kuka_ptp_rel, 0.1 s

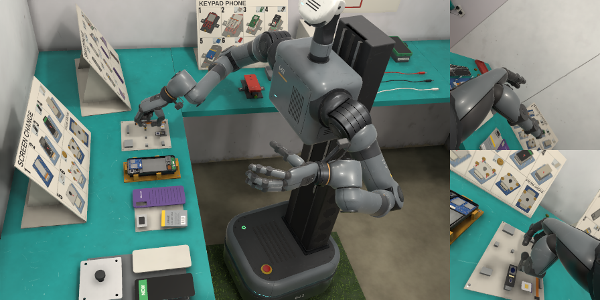R joints 7 53 -27 127 12 -80 70, 532 -268 50, 11 3 -99, 93 -37 9, 4, tips 17 32 108, 25 61 109, 6 44 75, -13 40 67. L joints -28 26 49 139 -82 44 -123, 393 318 380, 60 -79 10, -80 -60 -1, 96, tips 17 13 122, 29 -106 123, 6 -107 125, -18 -107 121. Torso joints 594. Base. Camera 854 1019 1164, -33 -66 -68, -92 39 7

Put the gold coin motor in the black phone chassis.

R: PTP_REL {A1 0.45, A2 0.48, A3 0.88, A4 -1.64, A5 2.91, A6 -0.34, A7 -1.90}
R: GRIP(4.6)
